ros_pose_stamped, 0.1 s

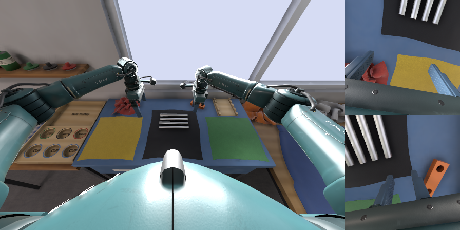R 574 -126 850, 0 5 -100, 100 0 0, 34. L 536 160 897, -1 -7 -100, -100 2 1, 110. Base. Head 0 49. Camera 107 0 1319, 66 0 -75, 0 -100 0
right_pose: {position: {x: 0.5740, y: -0.1256, z: 0.8502}, orientation: {x: -0.705, y: -0.708, z: -0.020, w: 0.018}}
right_gripper: {position: 0.0345}
left_pose: {position: {x: 0.5361, y: 0.1603, z: 0.8974}, orientation: {x: 0.700, y: -0.714, z: 0.020, w: 0.028}}
left_gripper: {position: 0.1100}
base: {forward: 0.0000, left: 0.0000, turn_left: 0.000}
head: {pan: 0.002, tilt: 0.851}

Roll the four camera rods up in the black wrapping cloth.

right_pose: {position: {x: 0.5740, y: -0.1256, z: 0.8504}, orientation: {x: -0.705, y: -0.708, z: -0.020, w: 0.018}}
left_pose: {position: {x: 0.5400, y: 0.1578, z: 0.9002}, orientation: {x: 0.705, y: -0.709, z: 0.017, w: 0.015}}
base: {forward: -0.0002, left: 0.0000, turn_left: 0.000}
